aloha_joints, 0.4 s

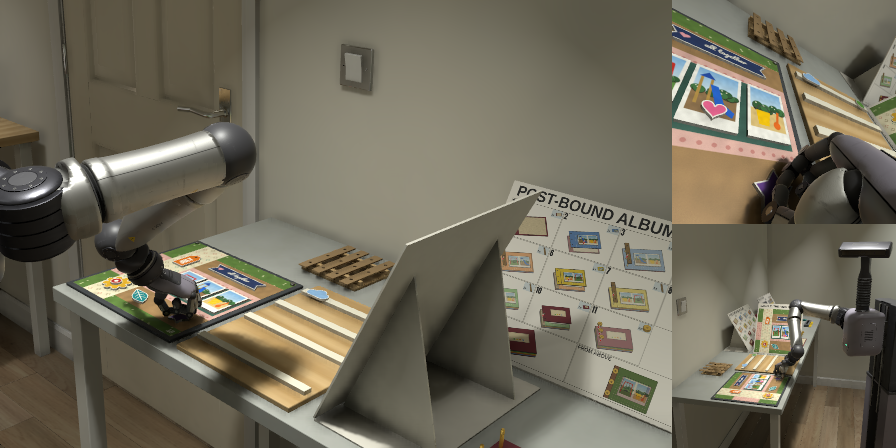R joints 104 34 44 122 49 80 -18, 441 -131 811, 17 11 -98, 54 -84 0, 0, tips 15 35 88, 16 45 89, 6 37 58, -8 34 52. Torso joints 759. Base. Camera -723 -888 1509, 87 35 -35, 38 -92 3
[1.809, 0.591, 0.760, 2.138, 0.852, 1.397, -0.318, 0.00, 0.015, 0.035, 0.088, 0.016, 0.045, 0.089, 0.006, 0.037, 0.058, -0.008, 0.034, 0.052, 0.759, 0.000, 0.000, 0.000]

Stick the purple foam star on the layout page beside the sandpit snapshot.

[2.023, 0.815, 0.714, 2.271, 0.829, 1.364, -0.414, 0.21, 0.012, 0.016, 0.091, 0.013, 0.064, 0.092, 0.006, 0.037, 0.059, -0.008, 0.034, 0.055, 0.759, 0.000, 0.000, 0.000]
